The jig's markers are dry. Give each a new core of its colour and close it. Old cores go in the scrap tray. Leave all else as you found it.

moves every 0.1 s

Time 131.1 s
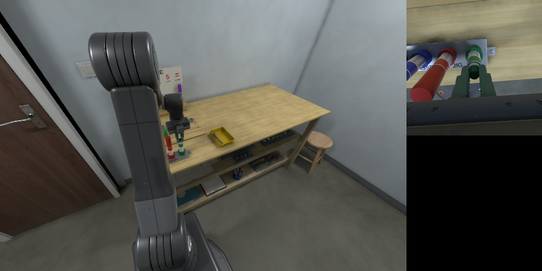C540 R468634394500600501590500544014e464517322

R500503498
R500501498
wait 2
R500499499
hold
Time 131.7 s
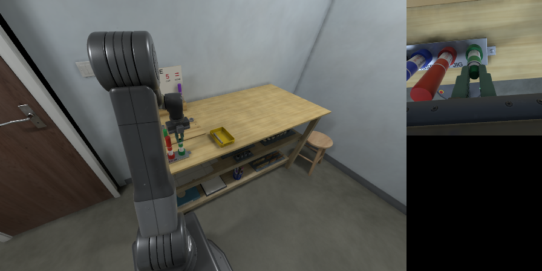C541 R468633393500600500590500544014e464517320

hold
hold
R500500499500500500527
hold
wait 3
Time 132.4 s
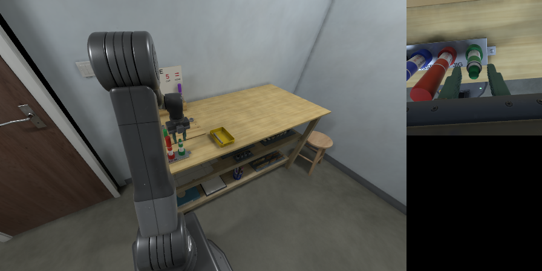C541 R468634393500600500590500544041e464517321

R500499499
R498499502
R494499509
R489499518
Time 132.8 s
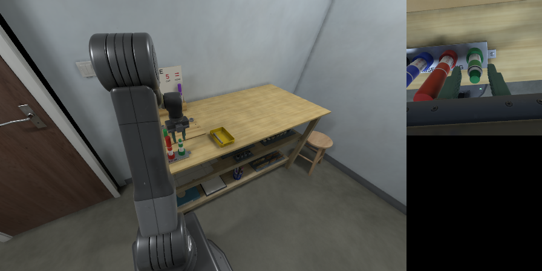C541 R466633396500600500590500544041e464518322

R483498528
R477499534
R473502536
R470505536
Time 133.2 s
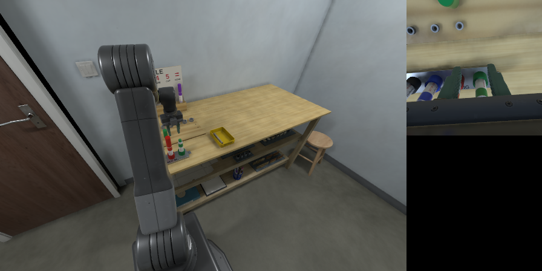C541 R456634411500600499590500544041e459524332

R469508534
R468510532
R469511530
R473510526
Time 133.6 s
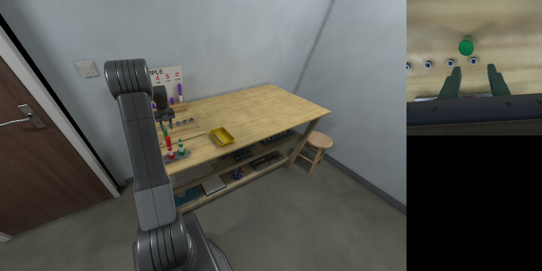C541 R443639425500600499590500544041e452533343

R481507519
R488503511
R494501504
hold
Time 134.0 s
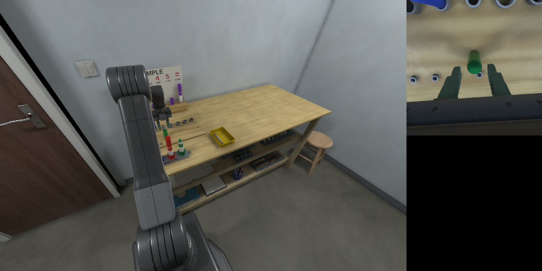C541 R438640429500600500590500544041e448538348

hold
R501505499
R501512499
R500519499
R500521499
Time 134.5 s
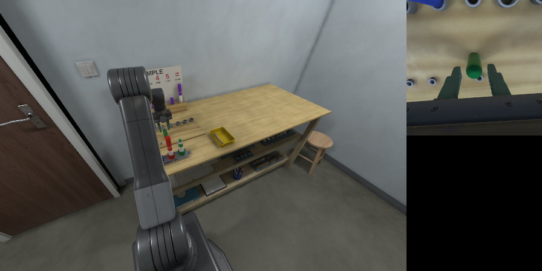C541 R438645429500600500590500544041e448540349

R500518499
R500513499
R500506499
hold
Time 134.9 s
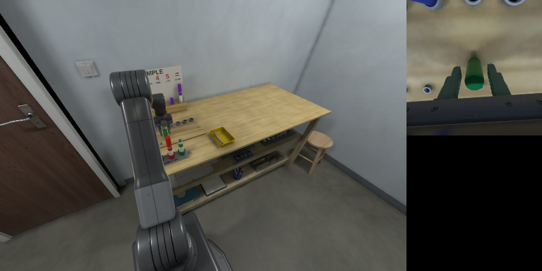C541 R438651429500600500590500544041e447543352

hold
R500499499501500500460
hold
hold
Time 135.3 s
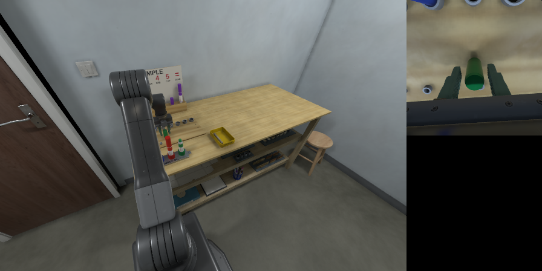C541 R438651429500600501590500544041e447542351

hold
hold
hold
R500498499
R501490498
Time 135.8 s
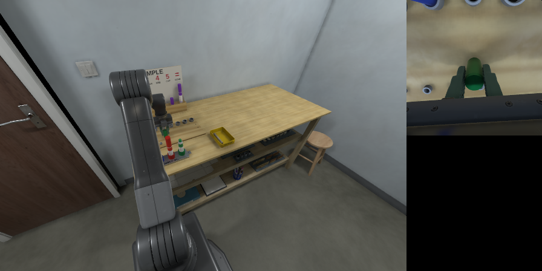C541 R438651429500600501590500544026e447542351

R502479497
R507468491
R512463484
R519464476
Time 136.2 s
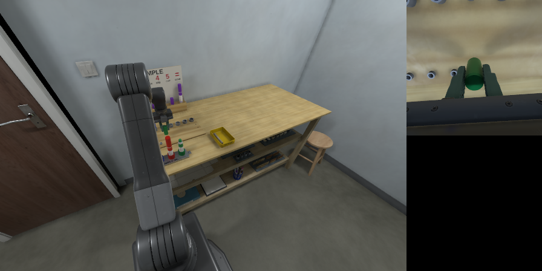C541 R441639426500600501590500544026e450535345

R524469470
R527474466
R529478464
R529481463
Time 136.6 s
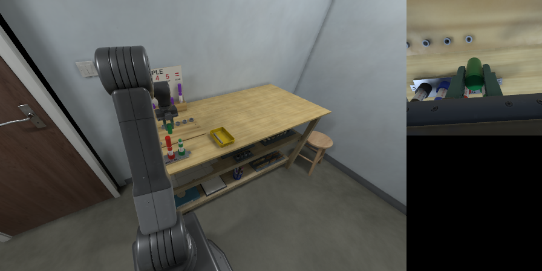C541 R452628412500600501590500544026e458523331

R529481463
R528483464
R526486467
R520494475
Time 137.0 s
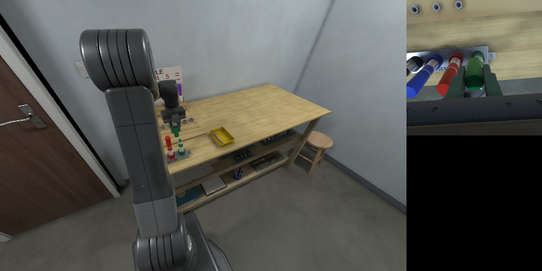C541 R464621397500600501590500544026e464515317

R513500484
R506501492
hold
hold
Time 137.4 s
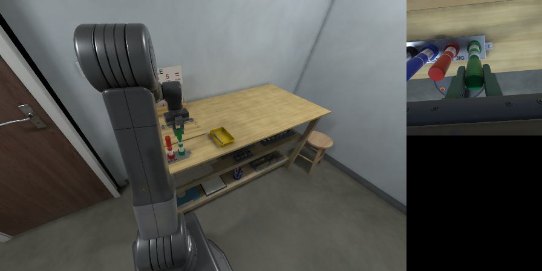C541 R468621393500600501590500544026e466514314

hold
hold
R500506500
R500513500
R500516500
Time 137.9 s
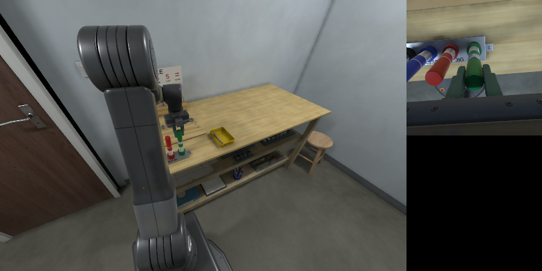C541 R468624393500600500590500544026e465515315

R500516499
R500513499
R500511499
R500511499
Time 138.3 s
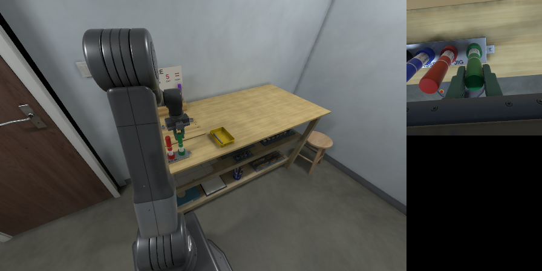C540 R468629394500600501590500544026e465516319

R500514499
R500512499
R500509499499501500500
R500506499
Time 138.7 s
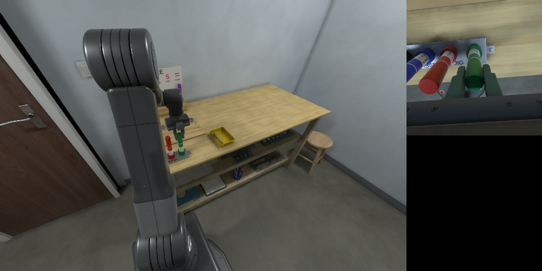C540 R468629394500600501590500543026e465516319

R500503499
R500502499
R500501499
hold
hold
R500501499500500500515
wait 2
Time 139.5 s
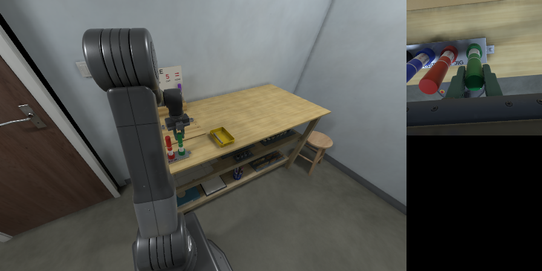C541 R468629394500600501590500543026e465516318

hold
hold
hold
R500493499
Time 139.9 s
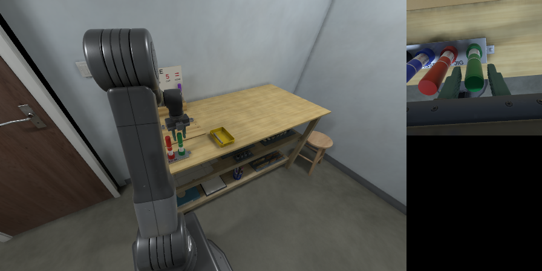C541 R468629393500600500590500543041e465516318

R500483498
R500476498
R500475498
R500481499
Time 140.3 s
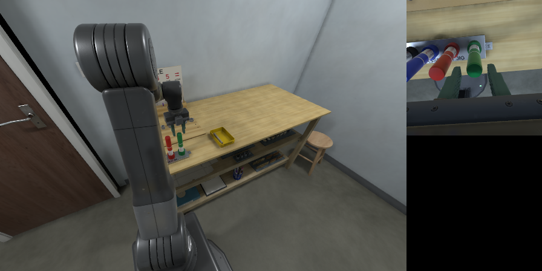C541 R468620393500600501590500543041e466514313

R500491499
hold
hold
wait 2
R495492497
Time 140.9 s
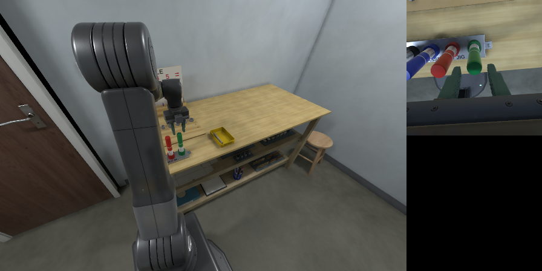C541 R468618393500600500590500543041e466514312

R491484495
R487478493
R486477492
R485477491
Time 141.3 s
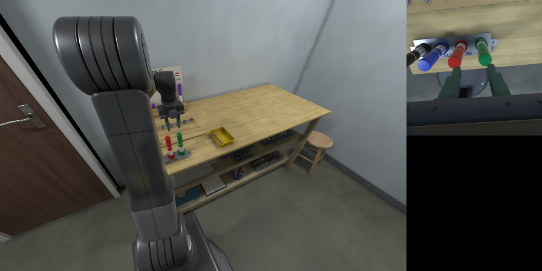C541 R462609390500600501590500543041e465512307

R484479491
R483489491
R484503491
R489516494
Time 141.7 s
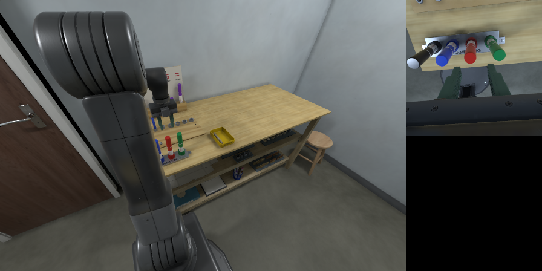C541 R455607387500600501590500543041e465511302

R493524496
R496528498
R498528498
R499528499
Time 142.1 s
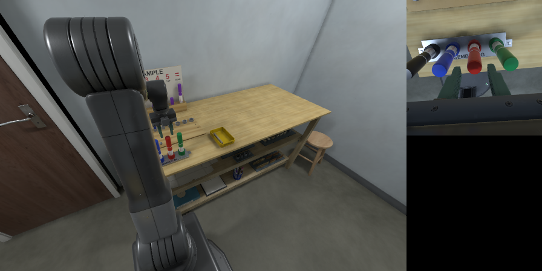C541 R454619386500600500590500543041e463512307

R500528499
R500528499
R500528499
R500524499
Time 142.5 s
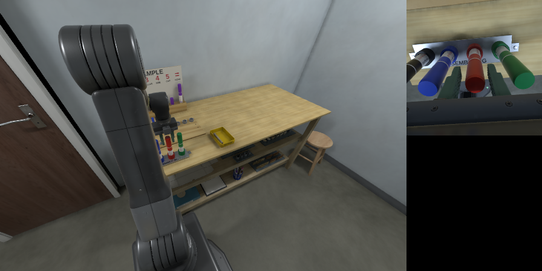C541 R454631386500600500590500543041e460514313

R500519499
R500510499
R501503499
hold
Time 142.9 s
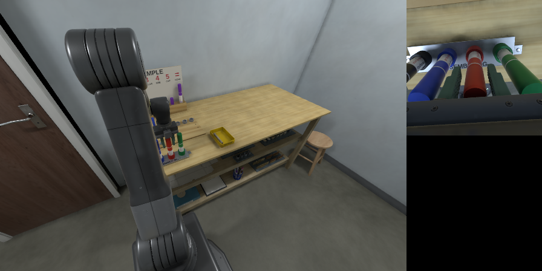C541 R454635386500600501590500543041e459516316

hold
R500499499500500500460
hold
hold
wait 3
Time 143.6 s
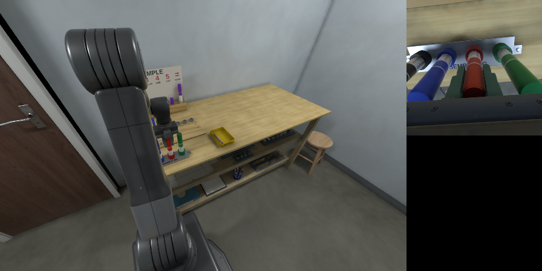C541 R454635386500600500590500543026e460516316

R500500499
R499501499501500497500
R499503499503500493500
R499503499504499491500
R500504499505500490500
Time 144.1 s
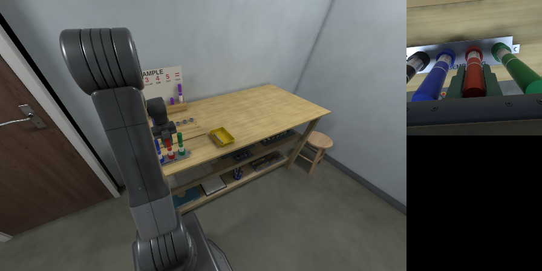C540 R453635386506600503590493543026e458516316

R501505500505500491500
R501505500505500491500
R501505500504500491500
R502504500
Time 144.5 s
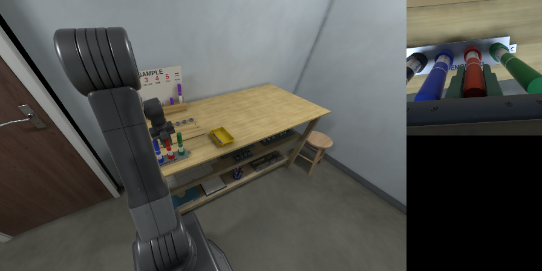C540 R452635386510599506589488543026e456515315

R502502500503500493500
R502499500502500494500
R502496500502500495500
R502493500502500495500
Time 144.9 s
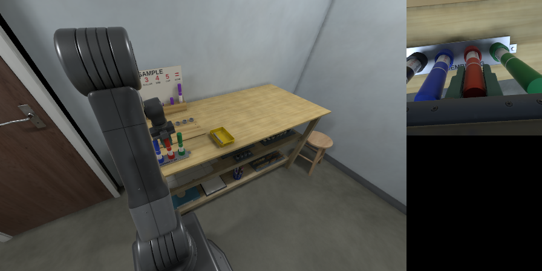C541 R453635386510599505590489543026e457515314

R502490500501500497500
R501490499500500500500
R501492500498500506500
R501493500496500508500
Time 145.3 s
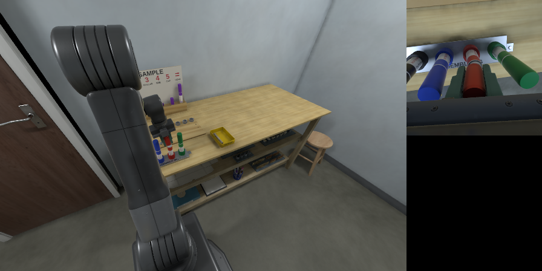C541 R454631386509599505590490543026e459514313

R501494500496500508500
R500496500497500506500
R500498499
hold
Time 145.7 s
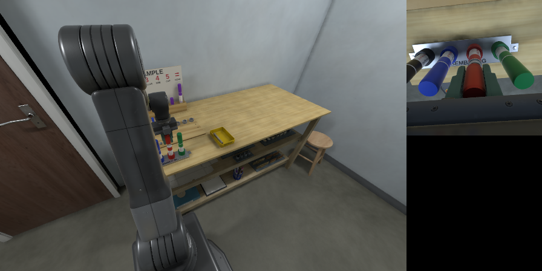C541 R454630387500600500590500544026e460514313

R500500499500500501500
hold
R500499499500500500500
hold
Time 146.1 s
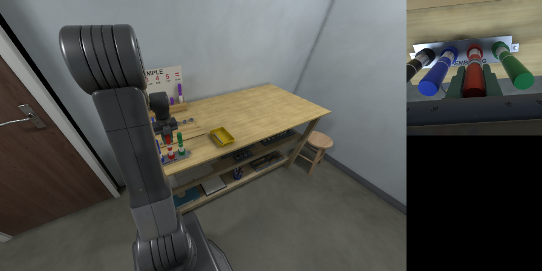C541 R454630386500600500590500544026e460514313

hold
hold
R501508499
R501516499
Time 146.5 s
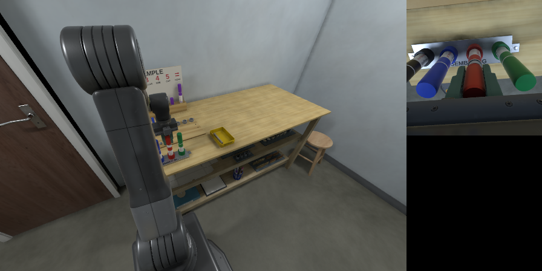C541 R454631386500600500590500544026e460515314

R501517499
R500512499
R500510499
R500513499
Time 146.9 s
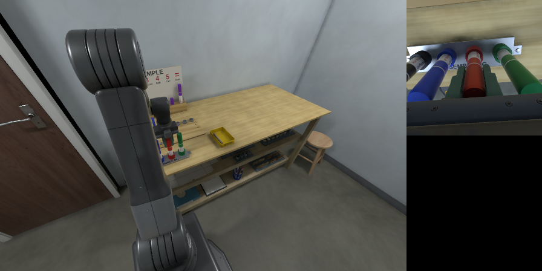C540 R454635387500600501590500544026e459516317

R500511499
R500508499
R500506499
R500504499
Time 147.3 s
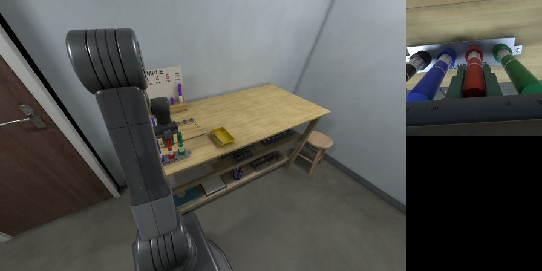C540 R454635387500600501590500544026e459516317

hold
hold
R500503498501500496500
R500503498503500493500
R500503499504500491500
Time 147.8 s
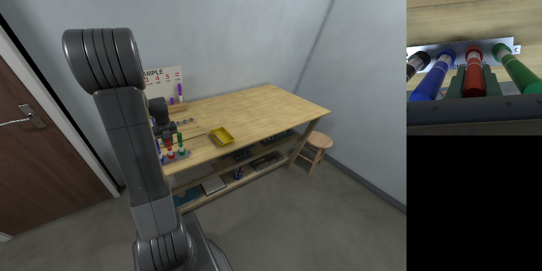C541 R454635386504600503590496544026e459516316

R501504500504500490500
R502505500504500490500
R499504499506500488500
R499504499505500489500
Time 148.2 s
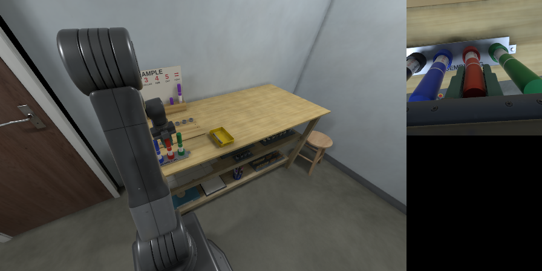C541 R453635386508600505590491543027e457515315

hold
R498502498502500494500
R498499498501500496500
R498496498500500497500
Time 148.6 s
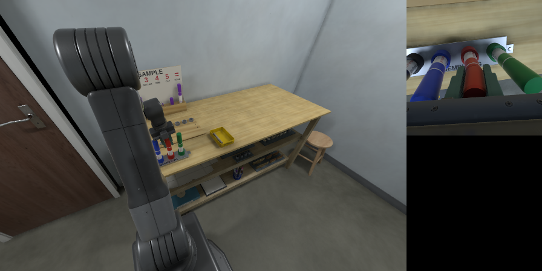C541 R453635386512599506589486543027e456515314

R498493498500500498500
R498490498500500499500
R501490499500500500500
R502492500498500505500
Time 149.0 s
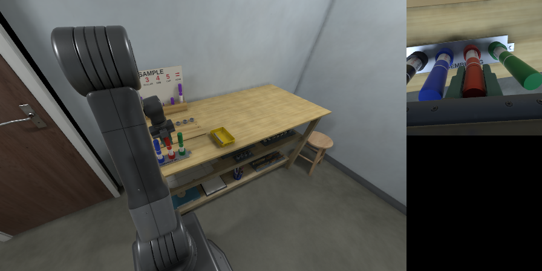C541 R454632386511599505589488543026e458515313

R502492500497500507500
R501494500497500507500
R501496500497500506500
hold
